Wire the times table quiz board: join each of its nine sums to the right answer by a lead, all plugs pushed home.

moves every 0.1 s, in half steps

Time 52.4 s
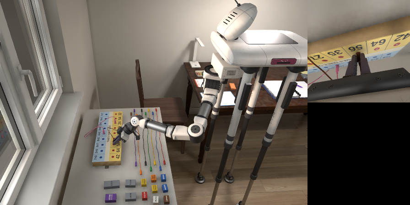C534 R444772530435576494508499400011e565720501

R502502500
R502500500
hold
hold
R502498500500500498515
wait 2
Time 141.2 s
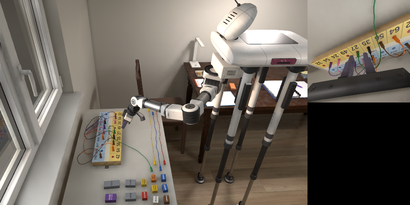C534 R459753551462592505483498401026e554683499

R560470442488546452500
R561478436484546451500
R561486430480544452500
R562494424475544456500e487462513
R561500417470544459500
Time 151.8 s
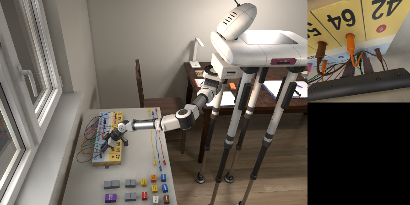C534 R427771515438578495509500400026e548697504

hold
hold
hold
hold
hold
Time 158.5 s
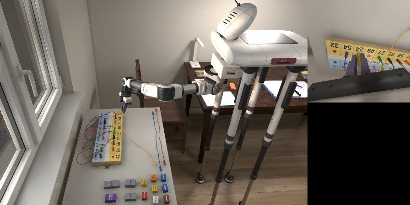C534 R451752588478597488548500412011e523673530

R450524431484546544500e536492451
R455534435488546544500e539508445
R464544443490542543500
R476550462495532532500
R486550479498518518500
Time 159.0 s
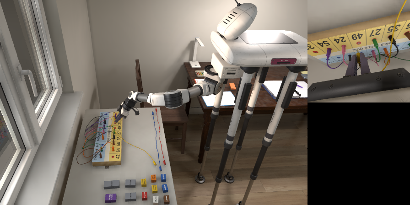C534 R441761572442581493512500401011e532676518

R494534490500508508500
hold
hold
hold
hold
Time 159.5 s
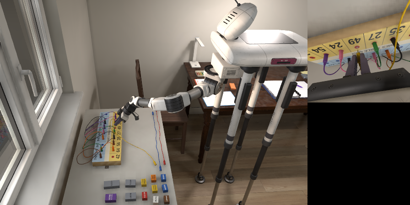C534 R440765571438579495508500400011e533680516

hold
hold
hold
hold
hold
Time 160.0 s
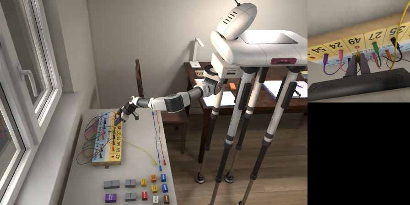C534 R440765571438579495508500400011e533680516

R500502500
R500506502500500502500
R498510502
R500512502498500502500
R500512500
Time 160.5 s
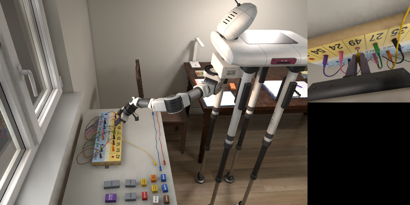C534 R440767571438578494508499400011e532682516

R500512500e497500503
R500512498
R500512500
R500514500
R500518500
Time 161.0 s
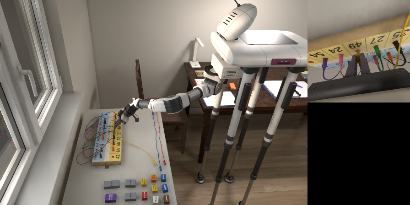C534 R440769571437578494508499400011e532683517

R500518500
R500518500
R500522500
R500524500
R500518500
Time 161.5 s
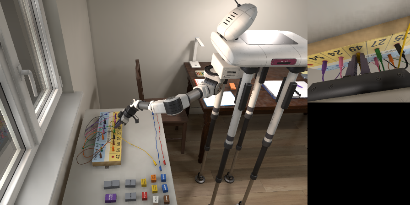C534 R440771571437577494508499400011e532685517

R500502500500500500500
R500502500500500498500
hold
hold
hold
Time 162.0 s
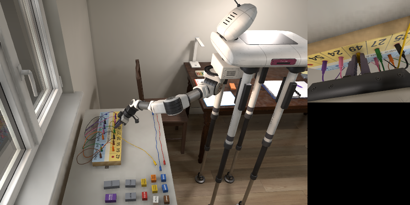C534 R440771571437577494508499400011e532685517

hold
R500502500500500498515
hold
hold
hold
R500500502
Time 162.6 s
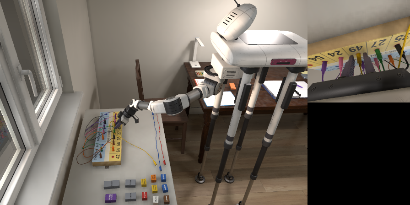C534 R440772571438578494508499400026e532685517

hold
hold
hold
R521472498
R544442497501502496500
R563422483500516480500
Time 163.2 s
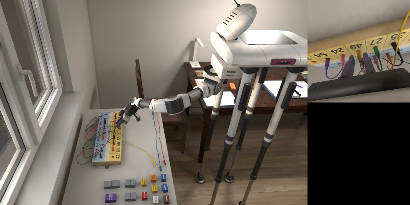C534 R442768571438578494508499400026e534681514

R574422469499532461500e554404467
R577432456495540450500e553420473
R577448448494544445500e544448479
R573462438490544444500
R575472431485546446500
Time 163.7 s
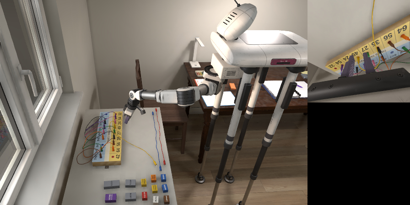C534 R463750560476597505474498403026e546663508

R577482421479546446500
R579492413475546447500e498482508
R579502405472544449500e493480513
R578510399468544452500e495502503
R580520391463544455500e499514496
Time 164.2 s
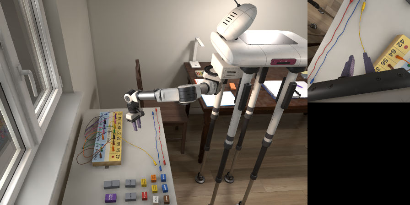C534 R484749537519597484438499422026e547661508

R580530389460544458500
R578542388457544464500
R576554390456542468500e497520495
R567570400457540472500e494544490
R556582414460536477500
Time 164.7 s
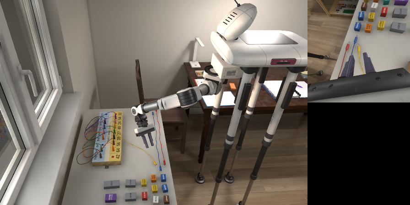C534 R504761509533574442413500450026e547666506

R537582443471526485500
R521570470481516492500
R509542488
hold
hold
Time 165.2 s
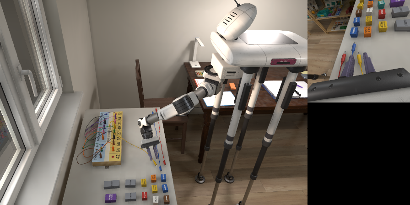C534 R509775501530562427408500462026e544676507

R500500500
R500504500500500500493
R503516495
R508530492500498500500
R508532492
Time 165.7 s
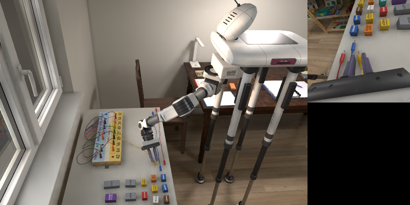C534 R510779500531562427408500461019e544678506

R503528497
hold
R500506500
hold
R500500500500500500482
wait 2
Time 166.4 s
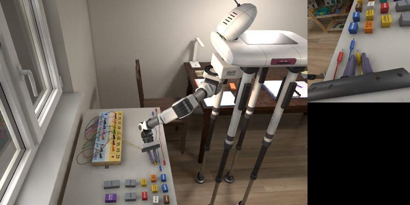C534 R510782500531562427408500461019e543681506

hold
hold
hold
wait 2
R492468510e497474505
R481432520500498500500e498448508
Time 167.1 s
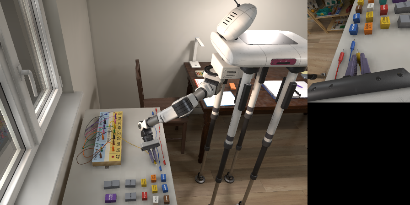C534 R509778501530562427408500461011e543679507

R469398530503494503500e505434507
R461382536509490504500e511430507
R454374539513486505500e512426511
R450374540515484507500e509432514
R446376541515482507500e504440519
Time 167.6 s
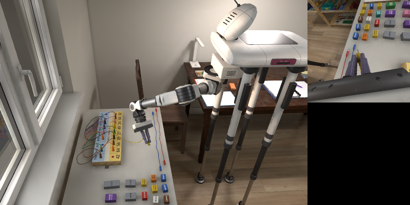C534 R498746511534570438413499452011e545661509

R442378540517482508500e499450522
R435382543518480510500e494458525
R431384544518478512500e487464530
R426386545517478514500e478472534
R422388546519476516500e471478539
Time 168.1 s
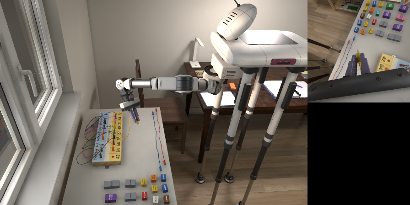C534 R480715523536583457423500436011e543650516

R417394549520474519500e461486545
R413400552520472521500e455490554
R407406559521470523500e451494563
R405412567523466528500
R411424578521462533500
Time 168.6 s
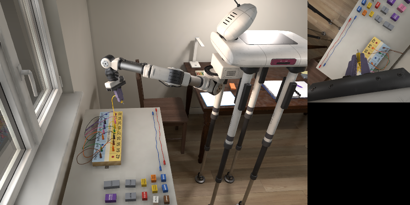C534 R457690538525596484444501417011e531648531

R417440588522458540500
R414466591521456546500e488492528
R406492590518456547500e487496522
R399520586515462544500e480520516
R396540579511466541500e474538515
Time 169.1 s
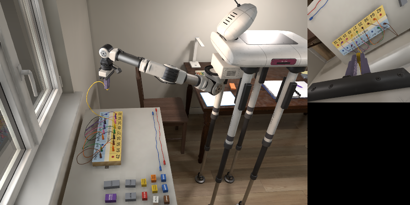C534 R433686561489599502478500403011e526649540

R399560576508468539500e474540515
R408572574506470538500e477536513
R424588575504474536500e482536506
R439602579502478535500e485534505
R458612579499480533500
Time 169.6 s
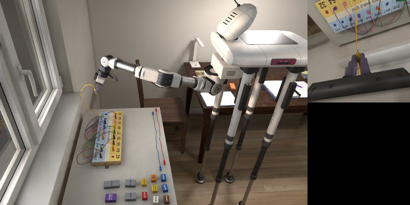C534 R412707580459591499502500400011e519658544

R476620579499482531500
R493624576500490527500e486534507
R504630573499498524500e485536511
R513630569498500520500e482544518
R520632566499500514500e480552524
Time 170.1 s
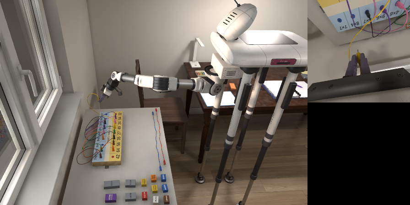C534 R411738599440580494509500400011e515668548

R525628561500502508500e482554527
R529622554e484560525
R530600539e487552522
R523574524e493540513
R514540511e496520507
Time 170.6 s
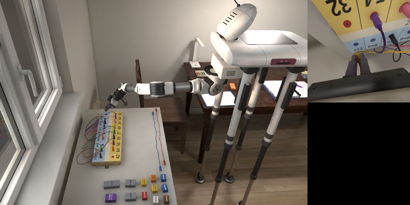C534 R417764609438579495509500400011e511681554

hold
hold
hold
R500500500
R500504502
R500508502502500502500
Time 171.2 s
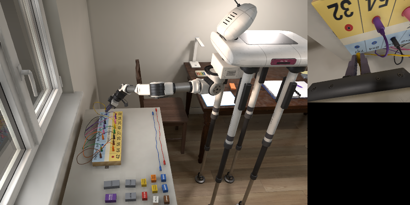C534 R418765610438579495508500400011e511682554

R502512502501500504500
R502512500
R500512500
R498510500
R500512500
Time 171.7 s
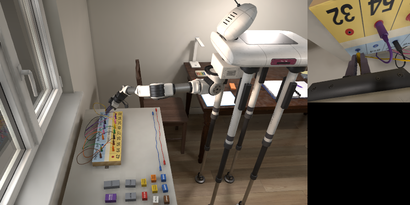C534 R418768610437577495509500400011e511684554

R500514500
R500516500
R500518500
R500518500
R500522500
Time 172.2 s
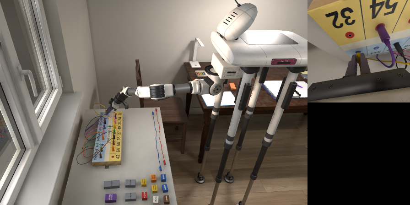C534 R418770610436577495509500400011e511686554

R500524500e496506507
R500524500
R500512500
R500502500500500498500
hold
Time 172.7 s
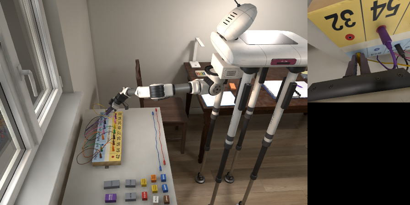C534 R418771610436577495508500400011e511686555

hold
hold
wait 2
R500504500500500498515
hold
hold
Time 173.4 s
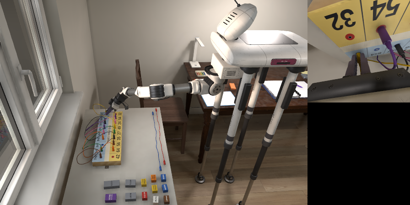C534 R418771610437577495509501400011e511686555

hold
hold
hold
hold
hold
R500498500
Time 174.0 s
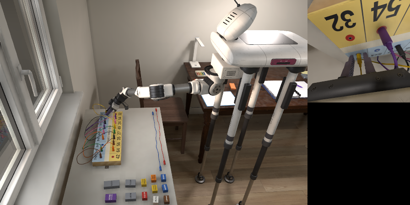C534 R418772610437577495508501400026e511686555

hold
hold
hold
R520472502
R542446503500496498500
R560428505502482484500
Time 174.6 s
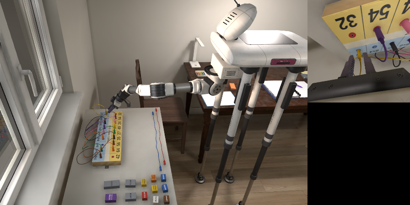C534 R423764610438578494511501401026e512682552

R572426508505466466500e506442501
R579434512510456455500e501452515
R583448514513454452500e499474514
R583462514517452453500e501490504
R584472517523452454500e501500494
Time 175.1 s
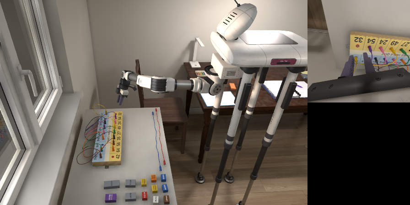C534 R444750614476596488549501413026e513673553

R585482515526452457500e504508480
R586488517530452458500e510514465
R591496516533452460500
R592500518537452463500
R594508519538452467500
